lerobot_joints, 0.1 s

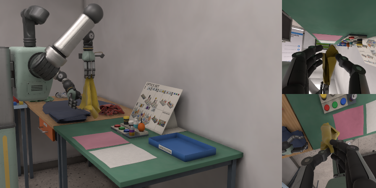R joints 139 11 -101 111 -70 43 -64, 390 17 350, 1 0 -100, -23 -97 0, 0, tips 0 -2 140, 23 11 147, 0 14 149, -23 11 146. L joints 96 85 -123 118 -26 42 -48, 391 207 141, 0 -91 -42, 100 0 1, 34, tips 0 27 145, 23 -25 147, 0 -25 146, -23 -25 147. Torso joints 717. Base. Camera -323 -1808 566, 50 85 -17, 86 -51 0
{"right_j1.pos": 138.6, "right_j2.pos": 11.5, "right_j3.pos": -101.3, "right_j4.pos": 111.1, "right_j5.pos": -69.5, "right_j6.pos": 43.3, "right_j7.pos": -63.9, "right_grip.pos": 0, "right_thumb_x.pos": 0.0, "right_thumb_y.pos": -1.6, "right_thumb_z.pos": 140.4, "right_index_x.pos": 23.0, "right_index_y.pos": 11.2, "right_index_z.pos": 147.0, "right_middle_x.pos": 0.0, "right_middle_y.pos": 13.5, "right_middle_z.pos": 149.3, "right_ring_x.pos": -23.0, "right_ring_y.pos": 11.1, "right_ring_z.pos": 146.3, "left_j1.pos": 96.1, "left_j2.pos": 84.5, "left_j3.pos": -123.4, "left_j4.pos": 118.4, "left_j5.pos": -26.3, "left_j6.pos": 42.0, "left_j7.pos": -47.8, "left_grip.pos": 27, "left_thumb_x.pos": 0.0, "left_thumb_y.pos": 26.7, "left_thumb_z.pos": 145.2, "left_index_x.pos": 23.0, "left_index_y.pos": -24.7, "left_index_z.pos": 146.6, "left_middle_x.pos": 0.0, "left_middle_y.pos": -24.5, "left_middle_z.pos": 146.5, "left_ring_x.pos": -23.0, "left_ring_y.pos": -24.7, "left_ring_z.pos": 146.5, "t1.pos": 717.4, "forward.pos": 0.0, "left.pos": 0.0, "turn_left.pos": 0.0}

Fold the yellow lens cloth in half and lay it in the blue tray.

{"right_j1.pos": 138.0, "right_j2.pos": 11.5, "right_j3.pos": -100.8, "right_j4.pos": 111.0, "right_j5.pos": -70.3, "right_j6.pos": 43.0, "right_j7.pos": -59.2, "right_grip.pos": 0, "right_thumb_x.pos": 0.0, "right_thumb_y.pos": 1.8, "right_thumb_z.pos": 138.8, "right_index_x.pos": 23.0, "right_index_y.pos": 11.1, "right_index_z.pos": 147.0, "right_middle_x.pos": 0.0, "right_middle_y.pos": 2.2, "right_middle_z.pos": 144.9, "right_ring_x.pos": -23.0, "right_ring_y.pos": 10.5, "right_ring_z.pos": 146.6, "left_j1.pos": 96.1, "left_j2.pos": 84.5, "left_j3.pos": -123.4, "left_j4.pos": 118.4, "left_j5.pos": -26.3, "left_j6.pos": 42.0, "left_j7.pos": -47.8, "left_grip.pos": 27, "left_thumb_x.pos": 0.0, "left_thumb_y.pos": 27.1, "left_thumb_z.pos": 145.0, "left_index_x.pos": 23.0, "left_index_y.pos": -24.8, "left_index_z.pos": 146.6, "left_middle_x.pos": 0.0, "left_middle_y.pos": -25.2, "left_middle_z.pos": 146.4, "left_ring_x.pos": -23.0, "left_ring_y.pos": -24.7, "left_ring_z.pos": 146.4, "t1.pos": 717.4, "forward.pos": 0.0, "left.pos": 0.0, "turn_left.pos": 0.0}
